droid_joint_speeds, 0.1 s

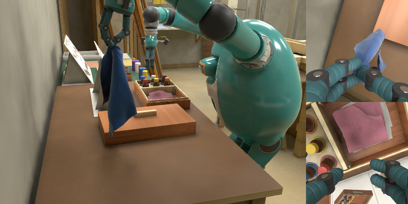R joints 106 58 -68 113 104 -95 -6, 412 -110 180, 0 -1 -100, 9 100 -1, 35, tips 0 -27 145, 12 25 146, -12 26 146. L joints 112 83 -59 83 -86 109 -120, 517 386 368, 27 6 -96, -80 -53 -26, 0, tips 0 8 145, 12 -1 147, -12 -2 145. Torso joints 455. Base. Camera 374 1267 502, 2 -94 -34, -100 -2 0

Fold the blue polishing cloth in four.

[-0.01, 0.02, 0.00, 0.00, 0.00, 0.00, -0.01, 0.72, 0.000, 0.000, 0.000, 0.000, 0.000, 0.000, 0.000, 0.000, 0.000, 0.01, -0.02, 0.00, 0.00, 0.00, 0.01, 0.01, 1.00, 0.000, 0.000, 0.000, 0.000, 0.000, 0.000, 0.000, 0.000, 0.000, 0.000, -0.060, 0.165, 0.22]
